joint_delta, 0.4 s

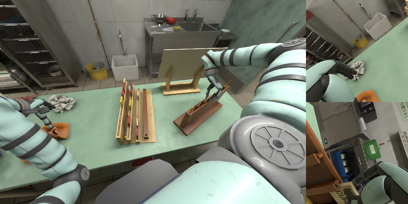R joints 93 94 -118 81 -108 139 -70, 287 -515 194, -17 37 -92, -99 -7 15, 8, tips 13 28 105, 21 48 106, 5 50 105. L joints 43 -10 15 122 55 -160 59, 484 199 238, 0 0 -100, -100 0 0, 81, tips 13 10 103, 18 -89 104, 3 -90 105. Torso joints 280. Base. Head -29 46. Camera 108 -41 604, 55 -33 -77, -48 -88 4

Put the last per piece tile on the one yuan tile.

R534511490504474545480515t500494500i499509499m501507500 B500500500
